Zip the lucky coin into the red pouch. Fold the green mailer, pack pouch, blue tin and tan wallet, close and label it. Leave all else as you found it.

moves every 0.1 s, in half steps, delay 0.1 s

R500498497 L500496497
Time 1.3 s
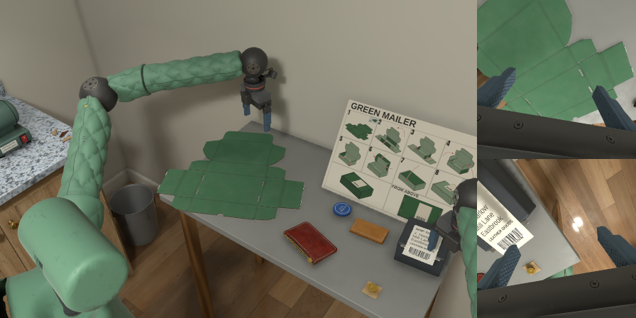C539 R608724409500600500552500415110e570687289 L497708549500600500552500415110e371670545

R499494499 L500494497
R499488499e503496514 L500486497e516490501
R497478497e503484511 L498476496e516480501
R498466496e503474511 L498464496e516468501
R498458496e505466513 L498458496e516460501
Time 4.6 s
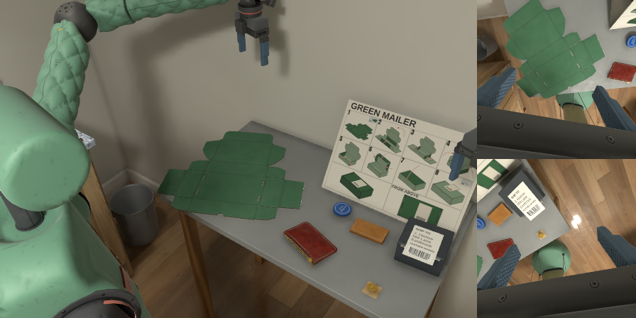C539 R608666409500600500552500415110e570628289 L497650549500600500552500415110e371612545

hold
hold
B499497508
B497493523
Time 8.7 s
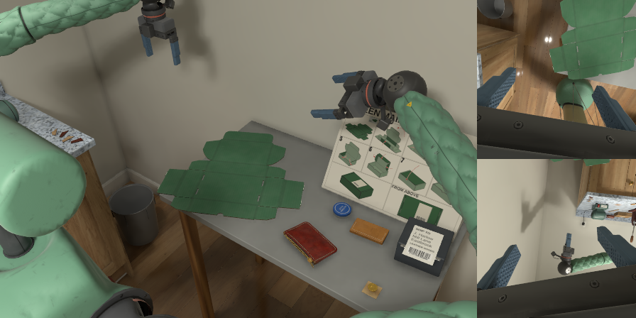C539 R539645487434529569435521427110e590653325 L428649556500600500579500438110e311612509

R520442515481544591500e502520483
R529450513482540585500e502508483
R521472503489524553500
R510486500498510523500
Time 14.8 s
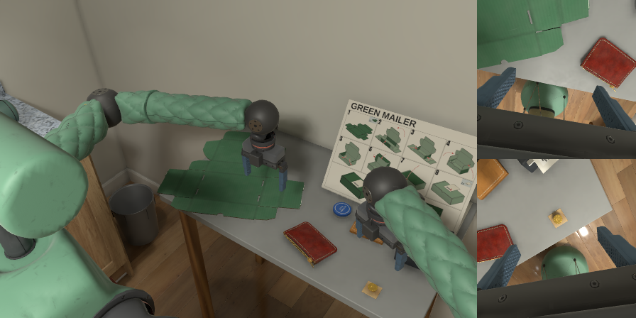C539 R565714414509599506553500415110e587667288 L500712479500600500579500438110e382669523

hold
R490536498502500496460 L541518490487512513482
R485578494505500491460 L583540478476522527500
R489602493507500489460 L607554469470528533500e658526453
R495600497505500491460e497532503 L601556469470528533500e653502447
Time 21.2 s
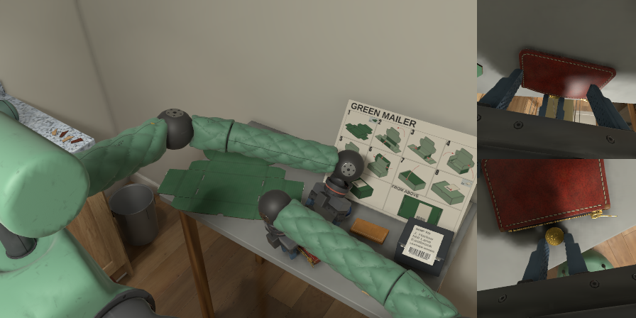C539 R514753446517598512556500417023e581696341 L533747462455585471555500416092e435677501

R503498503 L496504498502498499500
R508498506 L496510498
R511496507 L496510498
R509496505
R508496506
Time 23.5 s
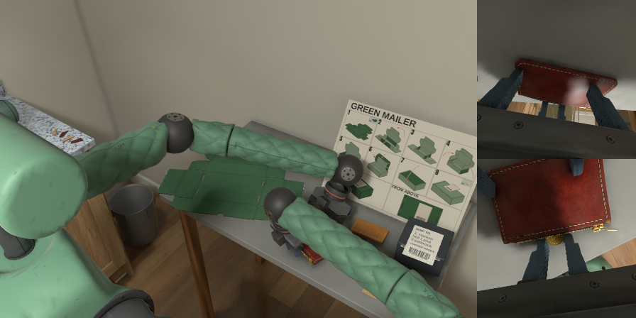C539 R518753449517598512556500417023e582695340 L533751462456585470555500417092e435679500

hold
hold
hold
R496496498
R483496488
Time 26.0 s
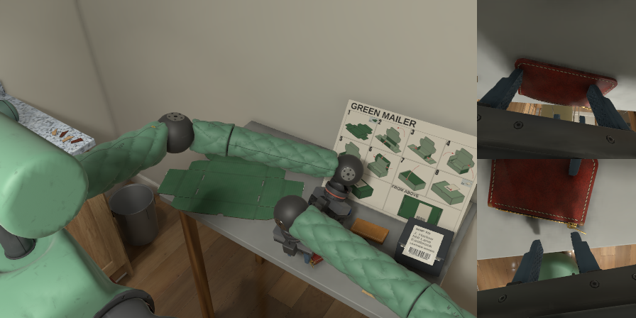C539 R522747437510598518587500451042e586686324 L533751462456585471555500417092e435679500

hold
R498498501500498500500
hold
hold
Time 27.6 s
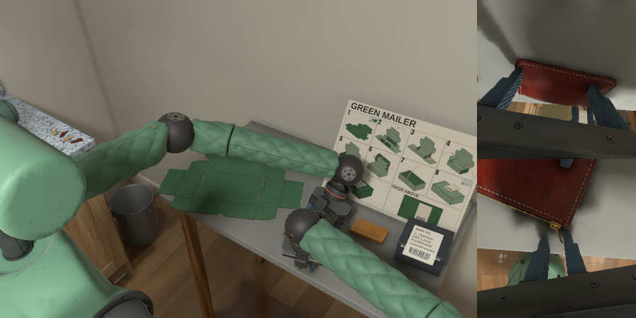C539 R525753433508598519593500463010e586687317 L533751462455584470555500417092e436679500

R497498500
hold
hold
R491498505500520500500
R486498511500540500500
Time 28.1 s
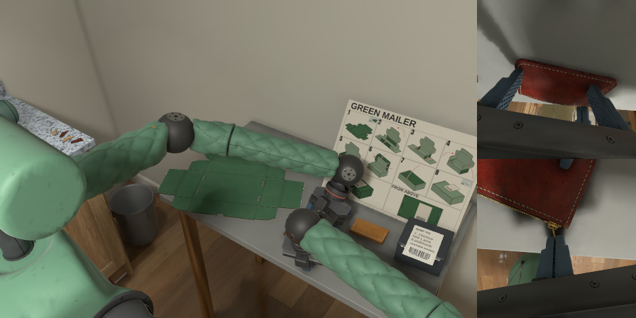C539 R525753434508598519592500461001e586687317 L533751462455584470555500417092e436679500

R483498517500548500500e495518541
R484498516500548500500
R484498518500552500500
R484498521500556500500
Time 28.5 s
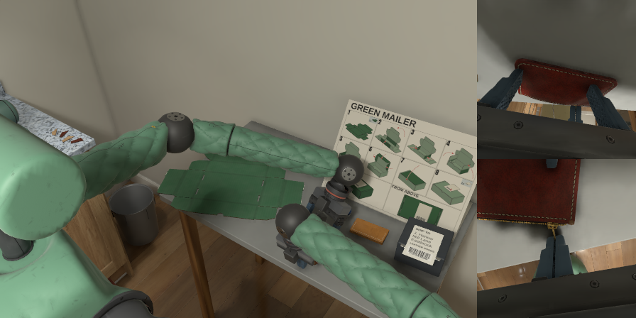C539 R522753437514598515573500432001e585690324 L533751462455584470555500417092e436679500

R482498525499558498500
R482498525499558498500e484526557
R478498533502556499500e483524561
R475500539502546499500
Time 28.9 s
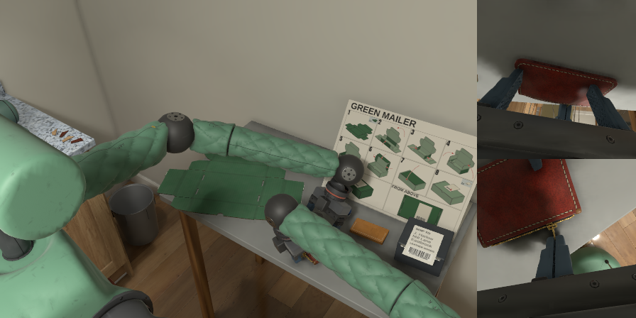C539 R518753443520598507534500406001e581697338 L533751462455584470555500417092e436679500

R472500544500528500500
R469500544
R467502548
R467502545
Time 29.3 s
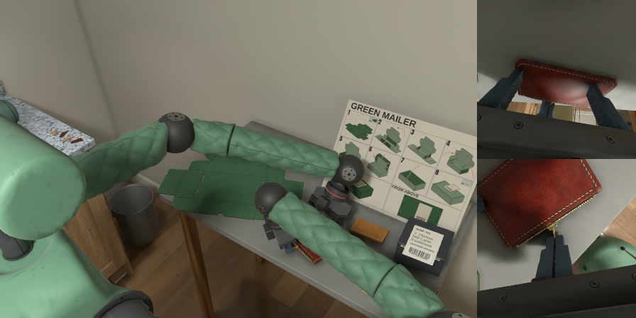C539 R513752450520598504522499402001e578700347 L534751462455584470555500416092e436679499

R471502540
R477502532e486504537
R481502524
R486502517
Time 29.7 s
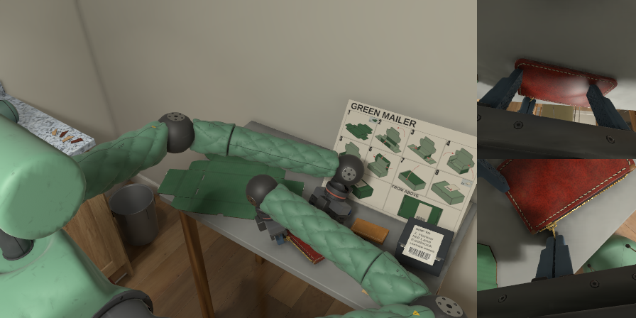C539 R508752458520598504522499402001e575702357 L534751462455584470555499416092e436679499

hold
R492502506503498500525
hold
hold
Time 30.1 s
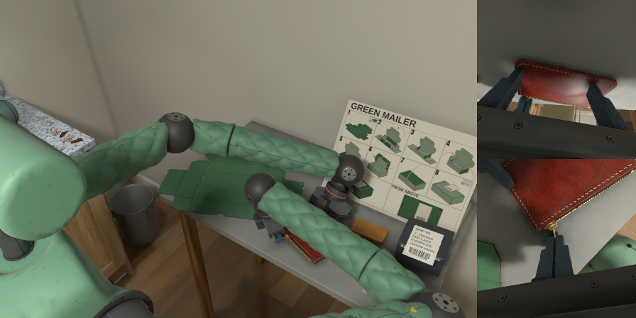C539 R507753459521598504522500402017e574702360 L534751462455584470554500416092e436679499

hold
R497498500
R490498510
R485498523
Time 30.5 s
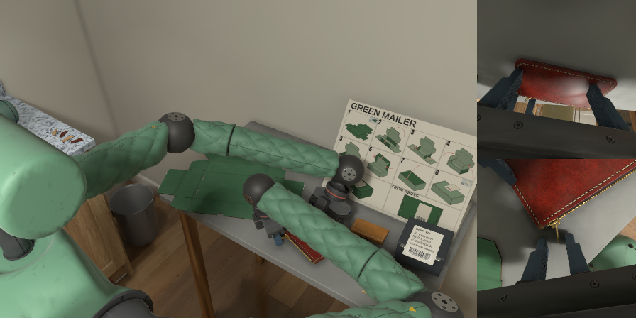C539 R507753460521598505522500403026e574702359 L534751462455584470555500416092e436679499

R489496525502500496500 L493520498
R498496520505500491500
R506496513508500488500
R509496511510500487500
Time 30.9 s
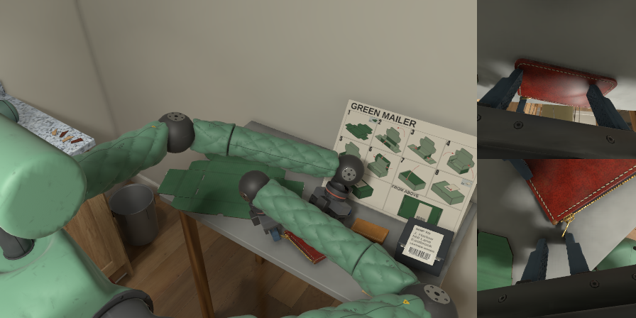C539 R506753465525597507522502403026e572702364 L534751462455584470555500416092e436679500

hold
R500494503502500496500 L495516497
R494470499e502484509 L493492498
R492448496 L493466498
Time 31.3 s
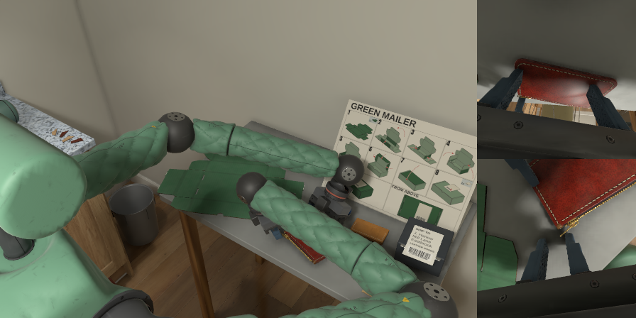C539 R507752466529595510522504403026e572702365 L534751462455585470555500416092e436679500

R492454496 L495462497
hold
hold
hold
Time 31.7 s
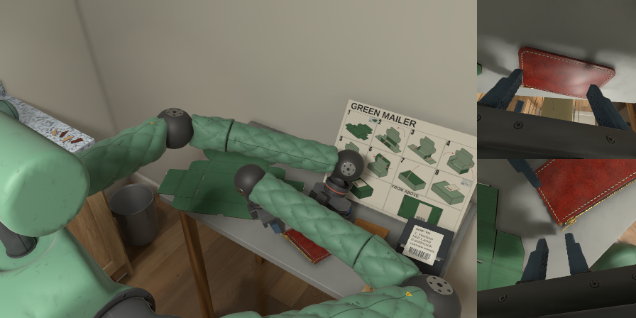C539 R506745465529595511523504403026e573698366 L533747462456585471555500417092e435676501

hold
hold
hold
R497500500 L497498500
hold
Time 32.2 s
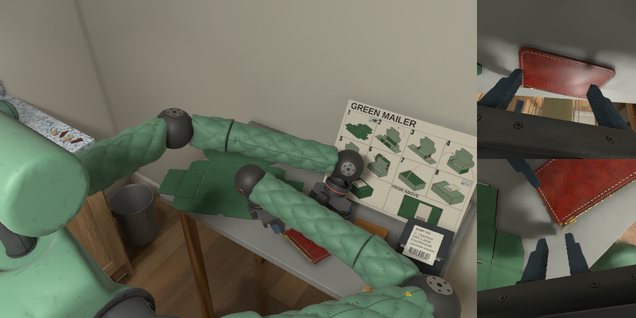C539 R506745465529595510522504403026e573698366 L533747462456585471555500417092e435676501

hold
hold
L492476548500500500478
L485454595
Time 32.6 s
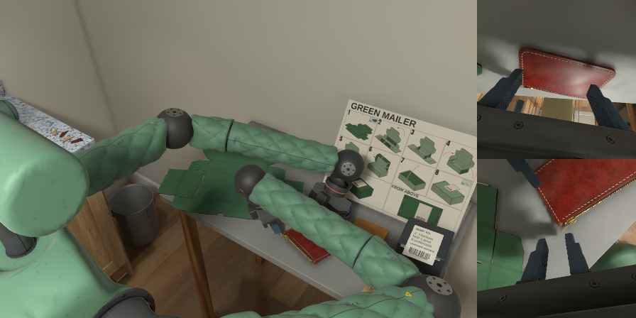C539 R506746465529595511523504403026e573698366 L533746465456585471555500417087e434675502

L461454620e463472528
L439472618500502497500e448478535
L428482614503512487500e431482541
L425486611505522478500e415486544
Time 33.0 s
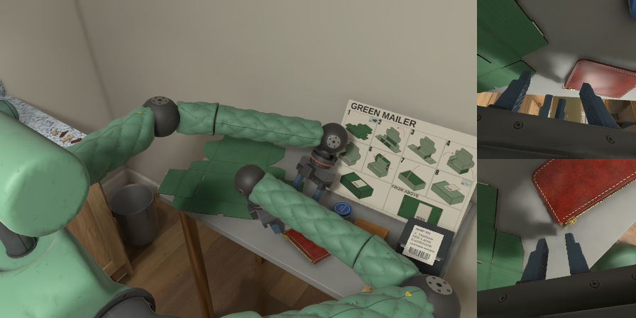C539 R506746466529595510523504403026e573698366 L523739490458587472553498415070e420669511

L416490603506532466500e386490550
R497496500500494500527 L403494590507540458500e359494551
R495496509494462499500 L394496566509542457500e345500544
R495494519487428497500 L387498549508542457500e335506535
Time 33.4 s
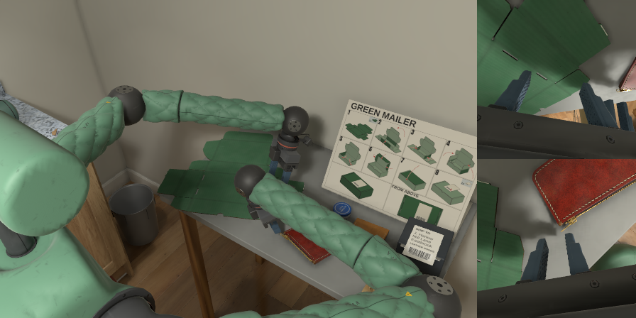C539 R506746466528595512533502406031e573696365 L503738509478597486527492404070e389665522

R496492524485412497500 L384500538507542455500e323510524
R496492524486408499500 L386498537507542455500e320510511
R497494521484408500500 L387500533509540457500
R498494520484408500500 L386506532508540457500
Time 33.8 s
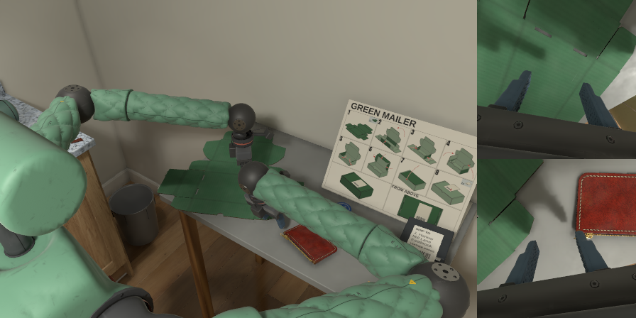C539 R505745472520596517584493446053e576687366 L479738517508600494494495400070e349666525

R497492521486408499500e505462512 L395532527506532466500
R498492520486406499500 L408564524503520482500
R499492521483404498500 L439560514501508492500
R500496518483404498500 L475528505
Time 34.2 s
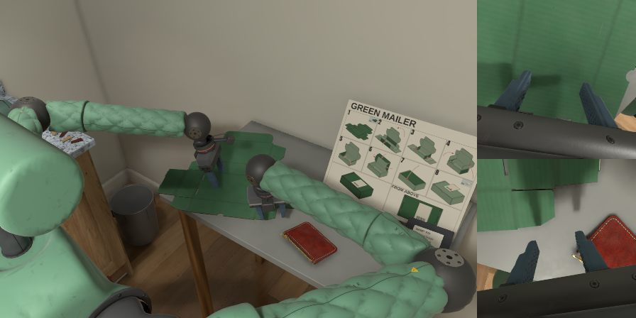C539 R504744476510598517599489503053e577681367 L461747522523597495477500403070e326670520

R500494518484402500500 L496502498500500500500
R498492517484402500500e490476532
R496492517485402497500e485474541
R497492518485402497500e483476542 L500496497
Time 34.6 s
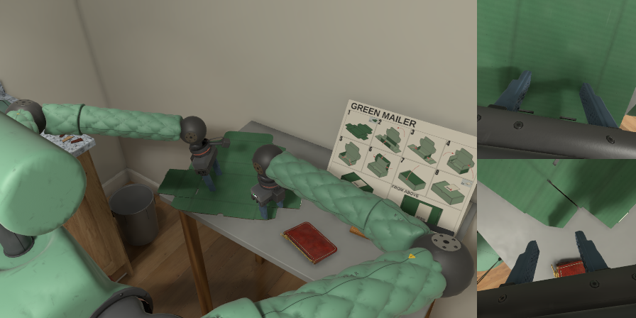C539 R504743481501600508566493574053e576673374 L459749523524597495477500403070e322672519

R498494520487402497500e482484541
R501498520492402499500e484490534
R501500520497402500500e486496527
R500502518503404503500e486500524
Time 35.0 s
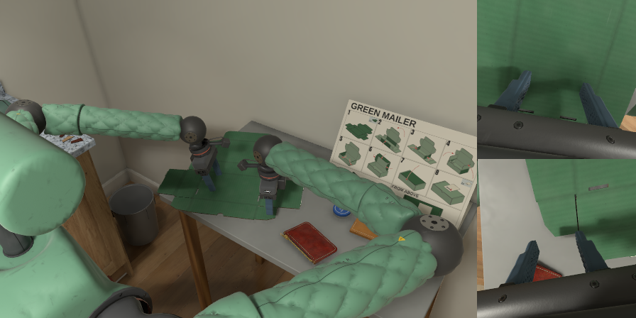C539 R504743486499600501501499600053e573669380 L459749523524597495477500403070e322672519

R498508517505402503500e490506516
R500512513505404503500e492510512
R498516507505404503500e492512512
R497520503505404503500e494516508
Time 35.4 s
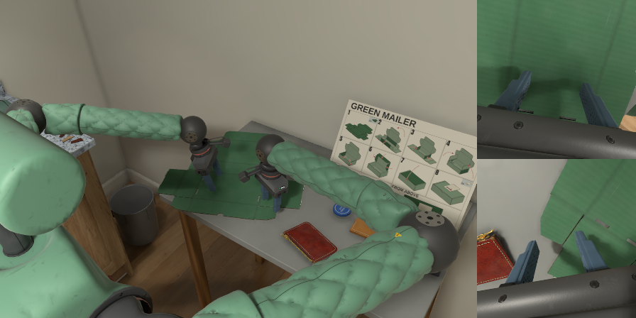C539 R504745489496600502442496581053e572669381 L460749523524597495477500403070e322672519

R499524498505406503500e495518504
R500530497505410503500e494522505
R500522497504438502500e492518509
R499510496503472500500
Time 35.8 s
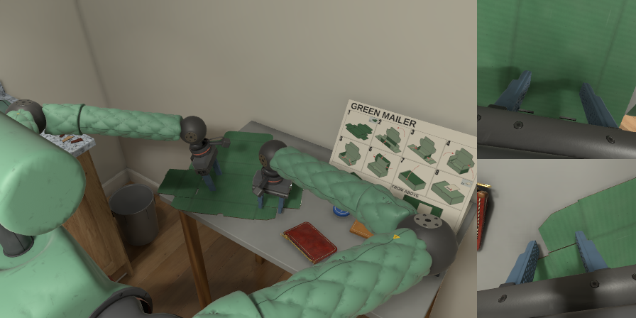C539 R503752489492600501404492526053e572672381 L460749523524597495477500403070e322672519

hold
hold
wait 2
R500496497
R502494496 L502496496
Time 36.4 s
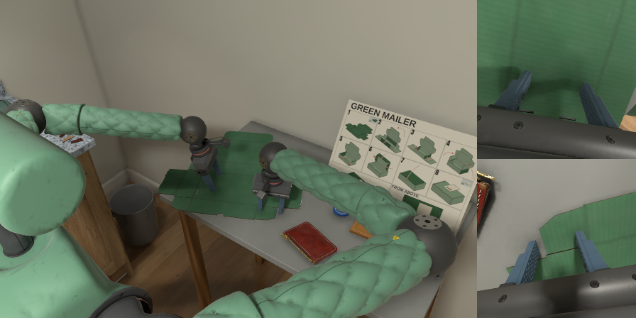C539 R503752489492600502403492523053e572672381 L460749523524597495477500403070e322672519

R503494495
hold
L502496496
hold
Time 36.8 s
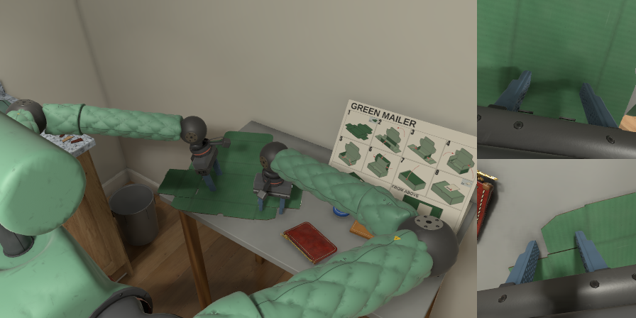C539 R504751488492600502403492523053e572672381 L460749522524597495477500403070e322672519

L500498497
R496502498 L499506498
R492506499 L497516497
R492508499 L499522496
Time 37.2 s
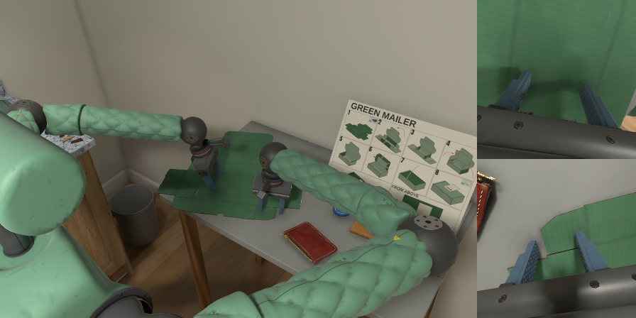C539 R503752489492600502403492523053e572673381 L460751522524597495477500403070e322673519

R493506498 L499524496e515510503
R492502499501502502500 L499514496
R490498500
R490492500
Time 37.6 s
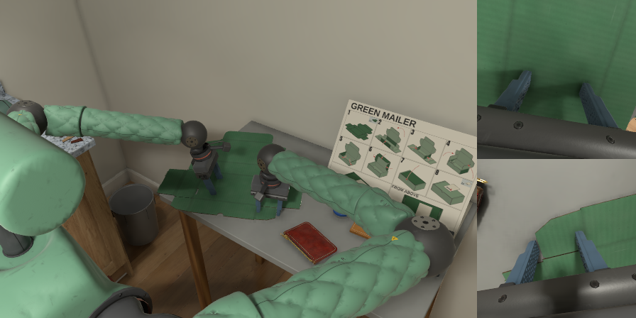C539 R501753489492600502403491524053e571673382 L460753522524597495477500403070e323673519

R493482501
R490474500
R488468502 L500508497
R484466503
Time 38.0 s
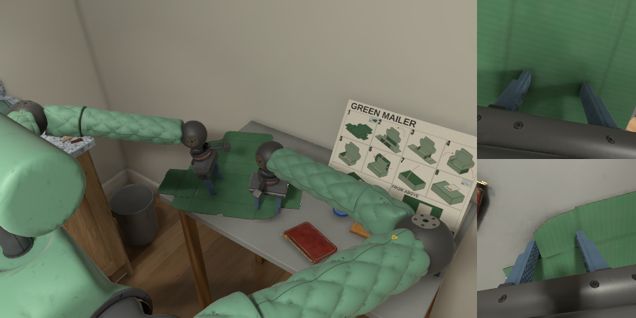C539 R500749489492600502403492524054e571672383 L459753522524597494477500403070e323673519

R480464504
R475468505
R475472505e490492519
R493490501503498510500e500510497
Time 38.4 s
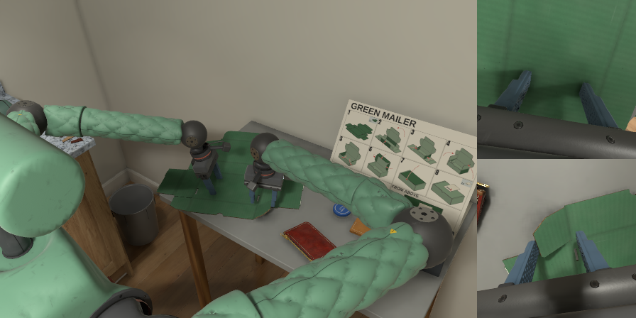C539 R496743490493600502403492524054e570668385 L459753522524597494477500403070e323673519

R515510496505498522500e515534467
R531522490507500531500
R537524488509500536487
R532524489510500541500
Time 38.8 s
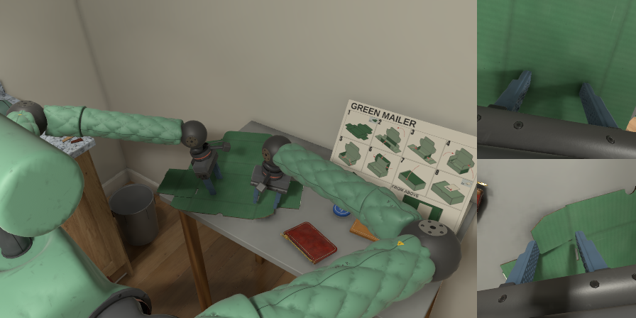C539 R500745489478597505405477523053e573673379 L459753522524597494477500403070e323673519

R519526492512500540500
R500516497515504531500 L500508497500500500500
R487502500519508520492
R482488500529516507500e510522458
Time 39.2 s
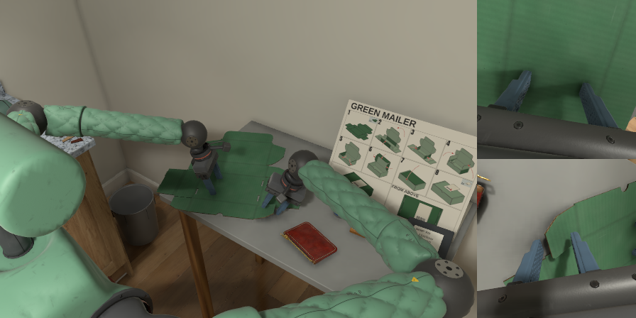C539 R502750489453587516416451521032e577688363 L459753522524597494477500403070e323673519

R482480500537522495500e514508455
R480480498542526489500e514508455
R477488498545526486500
R473498499541524484500
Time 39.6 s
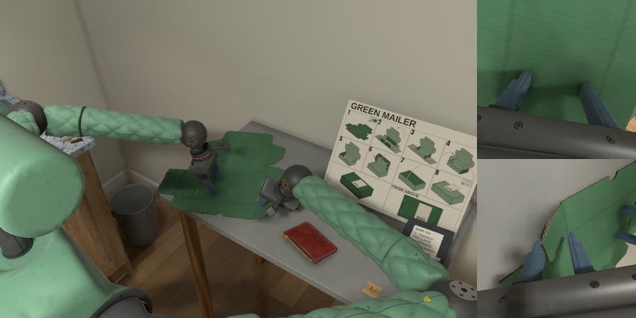C539 R499747489462581544416450521032e580688355 L459753522524597494477500403070e323673519

R472506500536522484468
R477506501522514489500
R489502499510504497500
hold
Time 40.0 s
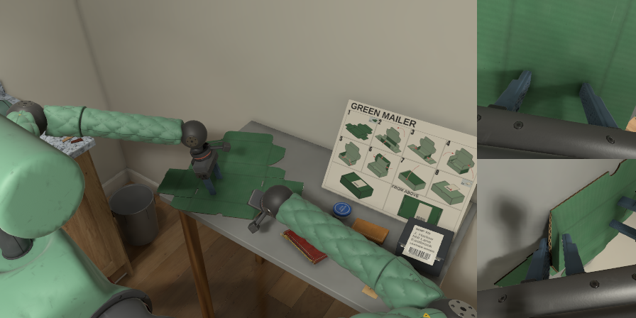C539 R494748489476572565414453521003e579697350 L459753522524597494477500403070e323673519

hold
hold
L502484496
R500500497499502498500 L500464497500502500500
R490500490500510497500 L501458502500512500500
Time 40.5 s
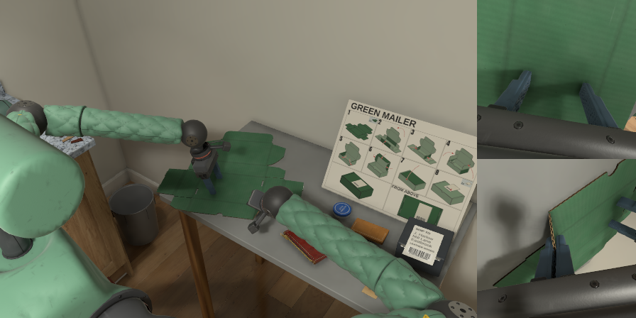C539 R494748489475572565415452521002e579697350 L460750522523597494476500403070e323672519

R476500483500520497500 L501470507500524500500
R459500479500528500500 L500482510500530500500
R451500478500532500500 L499484511502530499500
R451500481500534500500 L500484513502528499500e518492506
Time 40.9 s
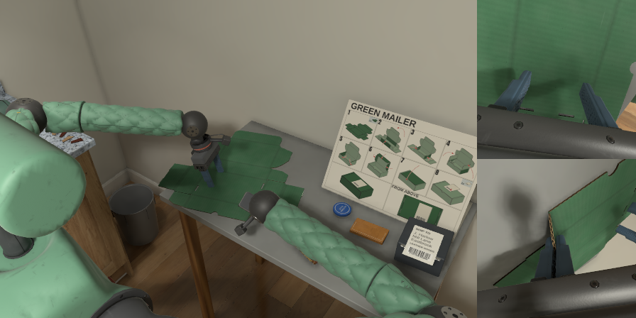C539 R488748486488572568420453536002e575705352 L460746525522597490458500409070e323671519

R450500484499534498500 L502484512500530500500
R455500486500532497500 L502484512500530500500
R461500491502526499500 L500486510500528500500
R476500493500514500500
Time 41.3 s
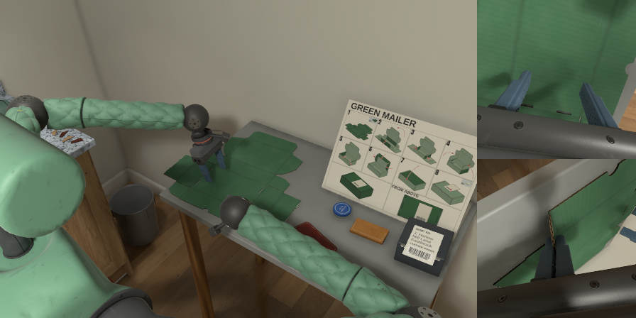C539 R478748483504572569430453553002e568715359 L460743528520597485440500420070e325669520

R492500496 L500494500501506502500
hold
L500496497500500500500
hold
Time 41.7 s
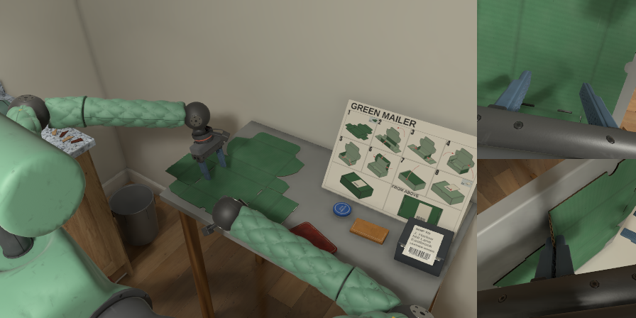C539 R477748483505572569431453555002e567716360 L460743528519597485438500422070e325669520

hold
R497500497e505478512
Re515452521
Re519438526
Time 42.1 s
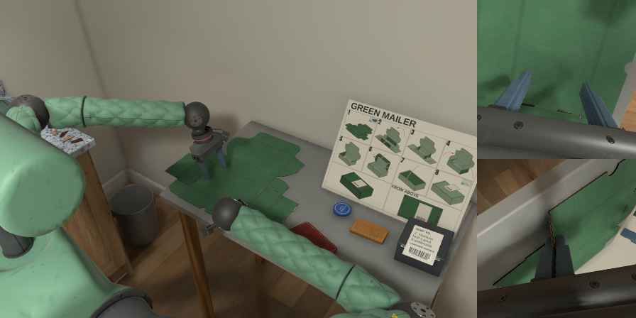C539 R477748483505572569431453555002e567714361 L460743528519597485438500422070e325669520

Re519436526
Re514438527
Re513436528
Re511434530
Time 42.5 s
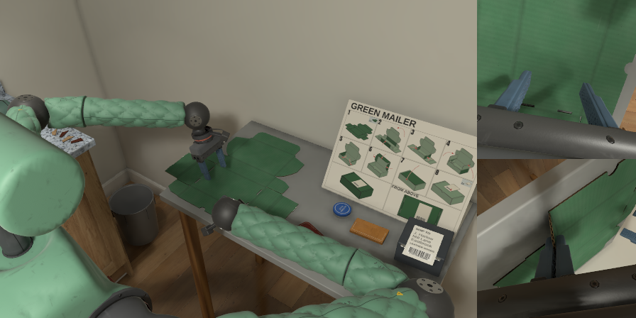C539 R477748483505572569431453555002e571701366 L460743528519597485438500422070e325669520

Re508436529
Re506436529
Re503434532
Re500438531
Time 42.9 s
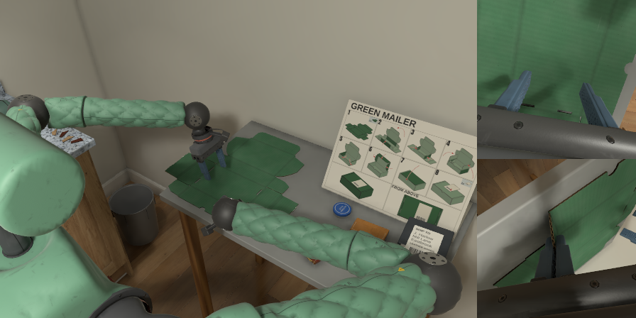C539 R477748483505572569431453555002e574688371 L460743528519597485438500422070e325669520

hold
hold
hold
R506496501492502525500 L462488513493500488478
